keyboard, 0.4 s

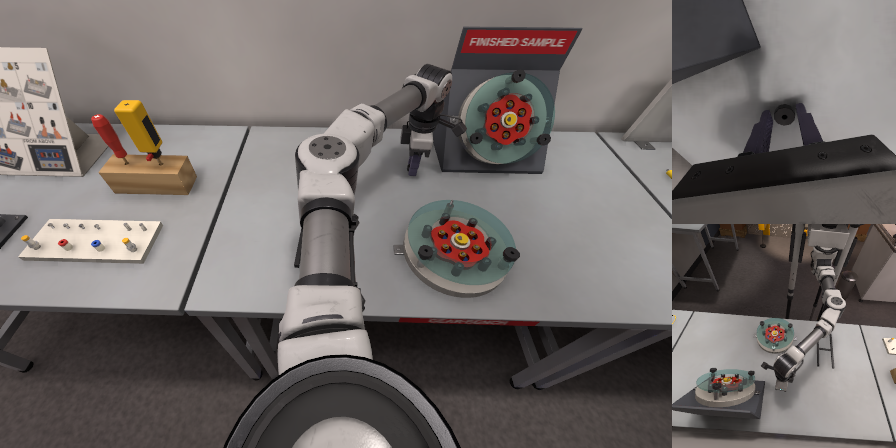R 207 532 643, 1 100 0, -13 0 -99, 34. Base. Head 3 50. Camera 549, 0 77 64, 100 0 0

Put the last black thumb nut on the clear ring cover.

> r8 x33
